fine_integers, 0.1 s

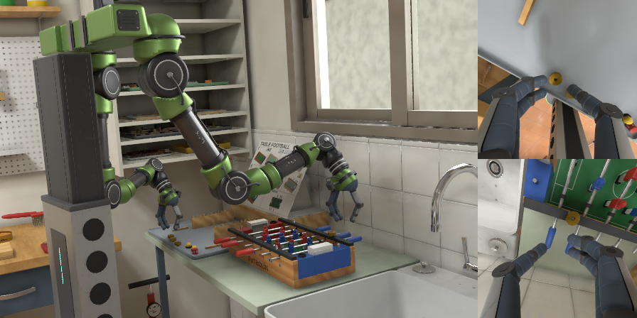R 601 -395 157, 0 0 -100, -22 98 0, 31, tips 0 -25 146, 12 24 146, -12 24 147. L 366 315 58, 0 0 -100, 34 -94 0, 32, tips 0 25 145, 12 -24 147, -12 -24 147. Base. Camera -653 -1521 589, 60 79 -13, 79 -61 -7
60074,-39527,15730,-3510,31201,-28,3133,0,-2484,14565,1152,2357,14608,-1152,2360,14657,36609,31547,5800,-30920,-5454,19,3165,0,2484,14541,1152,-2389,14678,-1152,-2394,14675,0,0,0

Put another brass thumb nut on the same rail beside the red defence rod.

60046,-39511,15752,-3510,31197,-32,3164,0,-2459,14546,1152,2285,14604,-1151,2356,14650,36584,31545,5648,-30934,-5429,50,3124,0,2474,14537,1151,-2355,14670,-1152,-2354,14667,23,12,4
